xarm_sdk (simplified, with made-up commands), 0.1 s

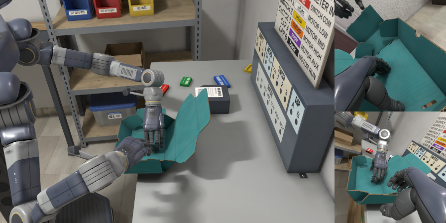R 377 -340 950, 11 38 -92, 67 65 36, 47, tips 15 15 124, 21 77 125, 4 78 125, -13 78 121, -28 80 109. L 475 -134 816, 1 -1 -100, 30 95 -1, 83, tips 16 4 124, 20 -94 125, 3 -93 124, -12 -96 122, -28 -96 106. Base. Camera 340 -991 1614, 18 77 -61, 96 -26 -4
right.set_servo_cartesian([376.7, -339.9, 950.0, 158.7, -10.5, 138.5])
right.set_gripper_position(414)
right.move_thumb(14.6, 15.4, 124.3)
right.move_index(21.5, 76.7, 125.3)
right.move_middle(3.7, 77.6, 125.1)
right.move_ring(-12.6, 78.1, 121.5)
right.move_little(-27.6, 80.5, 109.1)
left.set_servo_cartesian([474.6, -133.6, 815.8, -179.5, 0.7, 162.4])
left.set_gripper_position(734)
left.move_thumb(15.9, 4.3, 124.2)
left.move_index(19.5, -94.3, 125.1)
left.move_middle(2.9, -92.9, 124.1)
left.move_ring(-12.2, -95.8, 121.8)
left.move_little(-28.2, -96.4, 106.5)
base.move(0.0, 0.0, 0.0)

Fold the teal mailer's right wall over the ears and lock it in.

right.set_servo_cartesian([379.4, -367.6, 948.5, 158.4, -15.9, 133.1])
right.set_gripper_position(415)
right.move_thumb(14.5, 15.4, 124.3)
right.move_index(21.4, 78.0, 125.3)
right.move_middle(3.6, 77.3, 125.1)
right.move_little(-27.5, 80.5, 109.0)
left.set_servo_cartesian([472.4, -129.6, 791.4, -180.0, -0.1, 161.6])
left.set_gripper_position(712)
left.move_thumb(14.8, 0.1, 124.6)
left.move_index(21.5, -94.4, 125.5)
left.move_middle(3.9, -95.0, 125.2)
left.move_ring(-12.4, -95.5, 122.0)
left.move_little(-28.1, -96.5, 106.6)
base.move(0.0, 0.1, 0.0)
